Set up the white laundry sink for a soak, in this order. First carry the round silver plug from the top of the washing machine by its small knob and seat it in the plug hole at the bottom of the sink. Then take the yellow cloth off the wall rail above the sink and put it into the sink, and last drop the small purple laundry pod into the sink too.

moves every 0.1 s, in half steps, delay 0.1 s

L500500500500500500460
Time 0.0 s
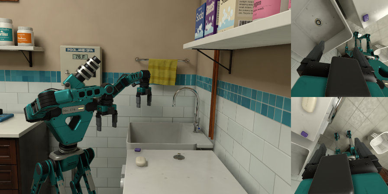C509 R450593566500600500433500426094e388548528 L499577654500600499433500426094e461539716

L507512496495498495460
L515532489485494486460
L525550483477490478468
L534562478472488471500
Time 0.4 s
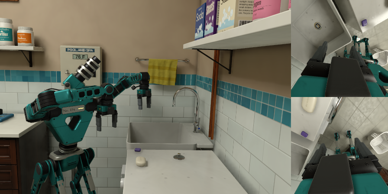C509 R450593566500600500433500426094e388548528 L502584652510599489436498423066e462547720

L541568469469488468500e492564533
L548574454467488467500e482528522
L557578444469486466500
L563574435474486471500
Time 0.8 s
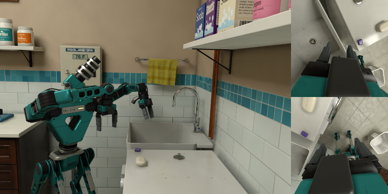C509 R450593566500600500433500426094e388548528 L512600642536588469443494418052e462558725

L565566429479488478500
L560552430487490486500
L555540435494492492500e570640441
L556534433501494496500e564634415
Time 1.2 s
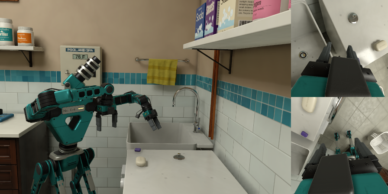C509 R450593566500600500433500426094e388548528 L525612626548580463448491415052e476581716

L560528424506496501500
L562526414511496507500
L561524412516498512500
L558520413516500512500
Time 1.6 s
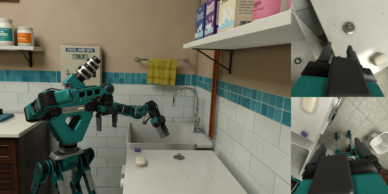C509 R450593566500600500433500426094e388548528 L538617607545584469450495414052e488600687

L553518420514498512500
L545516435514498510500
L532512454511500507500
L520510476505500505500
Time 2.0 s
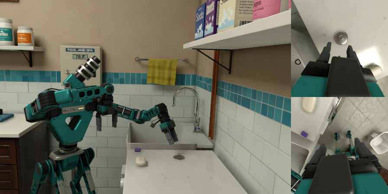C509 R450593566500600500433500426094e388548528 L548619592539589477450500414052e492598664

L510508494501498502500
L504504501
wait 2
L500502502
L500502500500500500492
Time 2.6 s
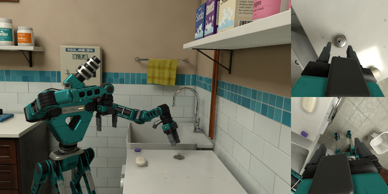C509 R450593566500600500433500426094e388548528 L549620591538590478450500413052e492598661

L507518496
L517540490
L524554487
L524556487
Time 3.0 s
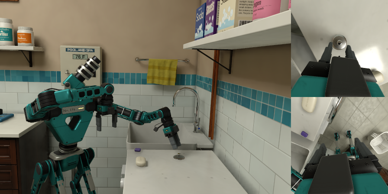C509 R450593566500600500433500426094e388548528 L552627589538590478450500413044e491600659

L519548490
L514536493
L509522496
hold
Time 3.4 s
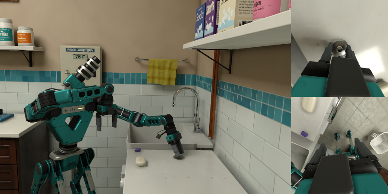C509 R450593566500600500433500426094e388548528 L556636587538590478450500413044e490602656

hold
hold
L500500500500500500460
L500500500500500500460
L500500500500500500460
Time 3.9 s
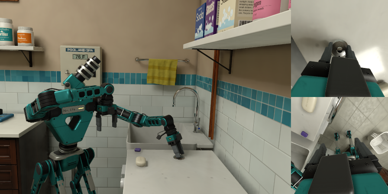C509 R450593566500600500433500426094e388548528 L556636587538590478450500413042e490602656

L500500500500500500463
hold
hold
L500498500
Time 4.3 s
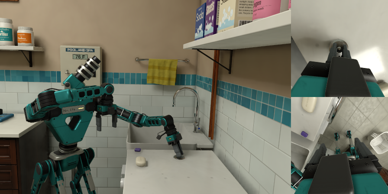C509 R450593566500600500433500426094e388548528 L556636587538590478450500413020e490602656

L498482501
L493462504
L489440518500498500500
L487426538500494500500e512472534
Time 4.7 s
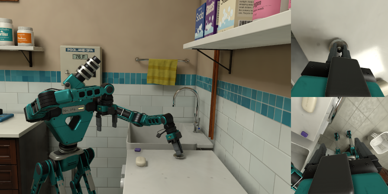C509 R450593566500600500433500426094e388548528 L555630588538590478450500413019e491600658

L487440569500488500500
L487468596500484502500
L487488610500482502500
L488496615502480500500
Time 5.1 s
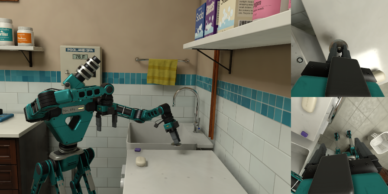C509 R450593566500600500433500426094e388548528 L552619605540590481459499409019e492598675

L488500615502480500500
L488502615500480502500
L488500616500478502500
L488500616502478500500
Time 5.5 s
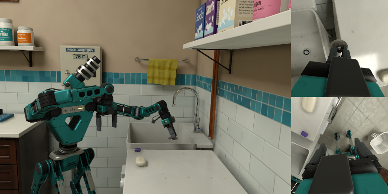C509 R450593566500600500433500426094e388548528 L549619630543590488474499404019e486595697

L490500615502480500500
L488500615500480500500
L489498604500482500500
L490498590500484500500
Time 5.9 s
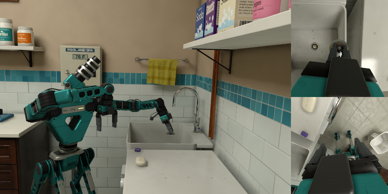C509 R450593566500600500433500426094e388548528 L547620656544590495489500401019e475580716

L493498568500488502500e462426536
L494498548500492502500e475456519
L498500524e485480511
L498500508e495492503
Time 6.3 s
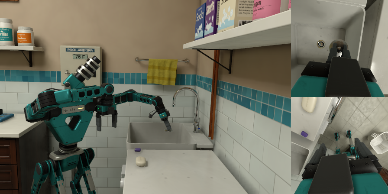C509 R450593566500600500433500426094e388548528 L546619669544590498497500400019e469568722

Le500498500
L500500500
hold
hold
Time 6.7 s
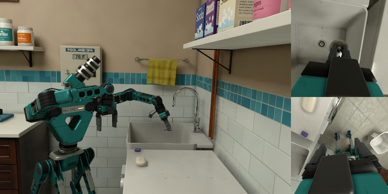C509 R450593566500600500433500426094e388548528 L546619669544590498497500400019e469568722

L498514510500498500500
L494532523
L491552537
L488570550500498500500
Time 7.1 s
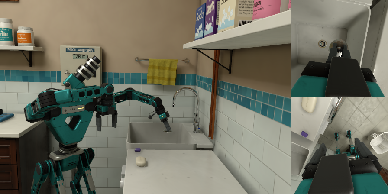C509 R450593566500600500433500426094e388548528 L545624673544590499498500400019e467564723

L483584560500496498500
L482588564500496498500
L482590564500496500500
L484590564
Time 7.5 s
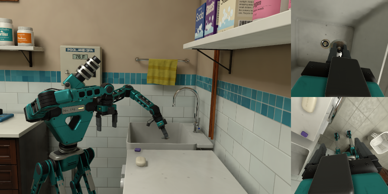C509 R450593566500600500433500426094e388548528 L541643686545590500501500400019e464560724

L484592564502498500500
L485594560502496500500
L487598552500496500500
L491602545
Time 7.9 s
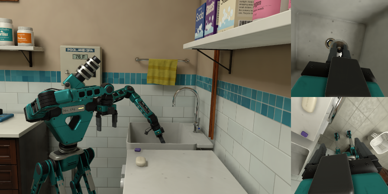C509 R450593566500600500433500426094e388548528 L538664699544590502503500400019e467565723

L493606535
L497608528500498500500
L500600518
L501590511
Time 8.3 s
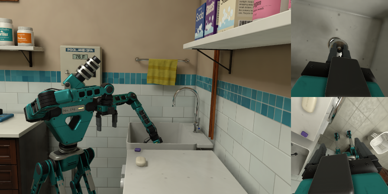C509 R450593566500600500433500426094e388548528 L537688707544590502504500400019e472581720

L502568507
L503546505
L501522502
hold
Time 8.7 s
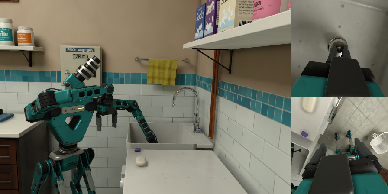C509 R450593566500600500433500426094e388548528 L538702708544590502504500400019e474591716

hold
hold
hold
L501514502
L501530504
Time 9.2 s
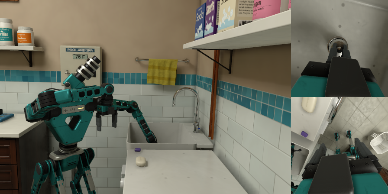C509 R450593566500600500433500426094e388548528 L538702708544590502504500400019e474592716

L501534502
L501530502
L501524502
L500520502500500500517
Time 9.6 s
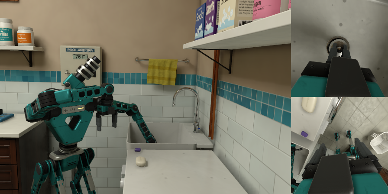C509 R450593566500600500433500426094e388548528 L538709709544590502504500400019e474598713

L500510500
hold
hold
hold
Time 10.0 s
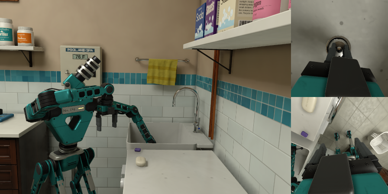C509 R450593566500600500433500426094e388548528 L538711709544590502504500400035e474599713

hold
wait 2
E501491
E503467
E506435
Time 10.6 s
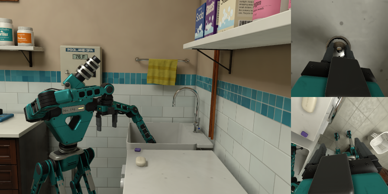C509 R450593566500600500433500426094e388548528 L538711709544590502504500400036e474599713

E508409
E509400
E508412
E505442
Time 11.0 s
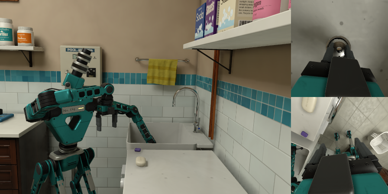C509 R450593566500600500433500426094e388548528 L538711709544590502504500400036e474599713

hold
hold
hold
hold
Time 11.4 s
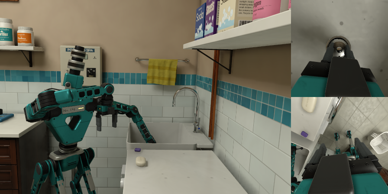C509 R450593566500600500433500426094e388548528 L538711709544590502504500400036e474599713

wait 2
L498476499500500500534
L496448501
L493416502501496498500
L492396500501488496500
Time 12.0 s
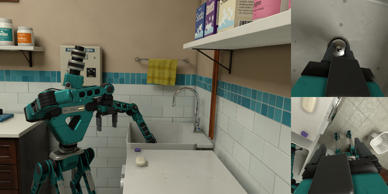C509 R450593566500600500433500426094e388548528 L537703709544590502505500400043e473589717

L491382503502474492500
L488376507502462488500
L486374511501448484500e469410520
L486376512501440482500
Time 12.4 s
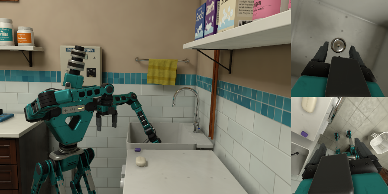C509 R450593566500600500433500426094e388548528 L535677710549586514527500404070e468567722

L483376514502438480500
L483374516500436479500
L483374516501438477500
L481374515501442475500
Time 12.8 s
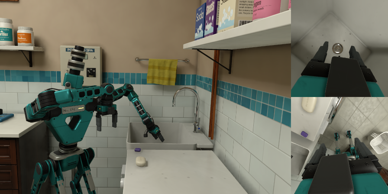C509 R450593566500600500433500426094e388548528 L531649713550578538568493427070e460554725

L481374515502446473500
L483372516500450471500
L483372514501454467500
L483372514502456465500
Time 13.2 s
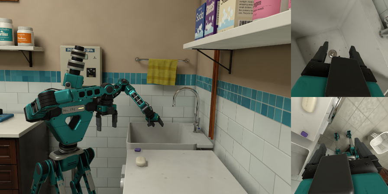C509 R450593566500600500433500426094e388548528 L527620717546567557587476458070e452546727

L485372516503458463500
L485372516503462461500
L485372516504464457500e478476496
L485372516506466458500
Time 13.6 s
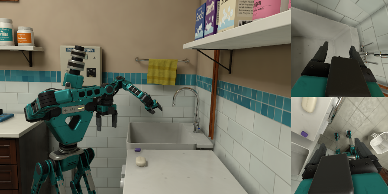C509 R450593566500600500433500426094e388548528 L524592720545553572585451483070e446541727

L488372519506468458500
L491372524504472457500
L495372530504474459500e484476491
L499372531506478460500e488472486
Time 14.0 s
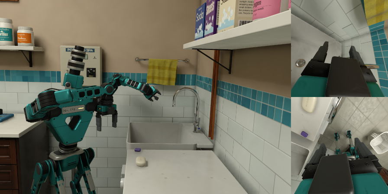C509 R450593566500600500433500426094e388548528 L521564725541536584567426499070e442537726

L504376535506480460500e489476486
L509378540506484460500e494478486
L512378543507488462500e496480486
L516380544506490464500
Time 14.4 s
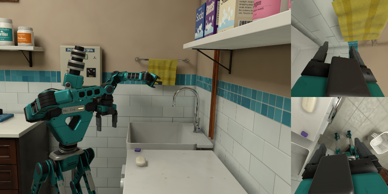C509 R450593566500600500433500426094e388548528 L523536733537521590542409504070e441532722

L519382547506492464500e517500492
L523386551506494464500
L521394548508494467500e526500489
L517404542507494469500e529500486
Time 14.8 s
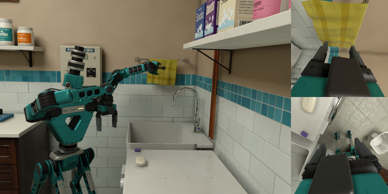C509 R450593566500600500433500426094e388548528 L527510744535508593515401503070e445531720

L513430533505496476500
L510454522505498485500
L505476510
hold
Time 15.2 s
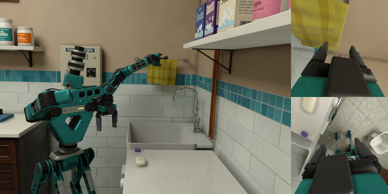C509 R450593566500600500433500426094e388548528 L529496750532500595500400500070e449530717

hold
hold
L507502519500500500480
L512502537
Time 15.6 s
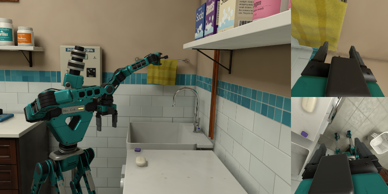C509 R450593566500600500433500426094e388548528 L530496751533500595500400500070e449530717

L518504553
L519504562
L518502560
L516500551
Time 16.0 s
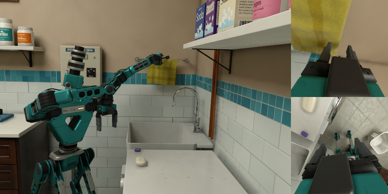C509 R450593566500600500433500426094e388548528 L534496764532500595500400500050e452533718

L516500544
L515500542
L512500537
L510500528
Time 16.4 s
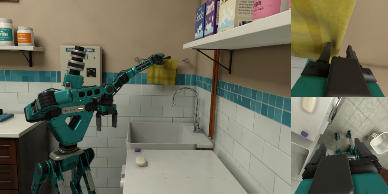C509 R450593566500600500433500426094e388548528 L537496774532500595500400500050e456534716

L506500514
hold
hold
L500500500500500500460
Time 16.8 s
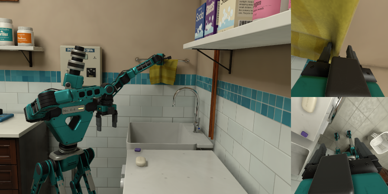C509 R450593566500600500433500426094e388548528 L537496775532500595500400500050e457535716

L500500500500500500460
L500500500500500500460
L499500502500500500460
L500500500500500500465
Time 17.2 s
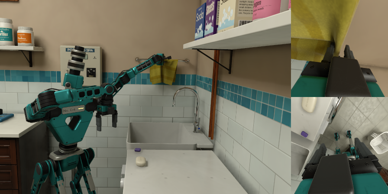C509 R450593566500600500433500426094e388548528 L538497775533500595500400500027e457535716

L498494499
hold
hold
hold
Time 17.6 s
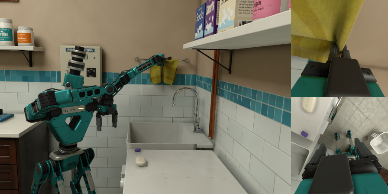C509 R450593566500600500433500426094e388548528 L538498775532501595500400501018e457535716

L492486493
L489486486e487490502
L487486480
L487486475
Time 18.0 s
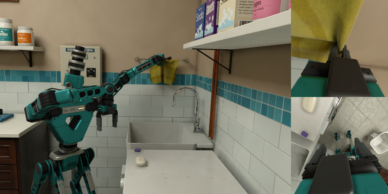C509 R451592567500600500433500426094e388548528 L538498774533501595500400501018e456534716

L486486471
L486486469
L486486469
L485486466
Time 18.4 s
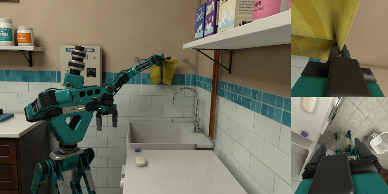C509 R451593567500600500433500426094e388548528 L536498770533501594500400501017e454534717

L483484459
L478482454
L486496462
L493498469
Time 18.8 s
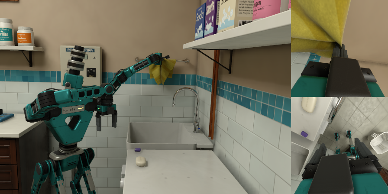C509 R450593566500600500433500426094e388548528 L533496762533500595500400500006e451532718

L494496479
hold
hold
hold
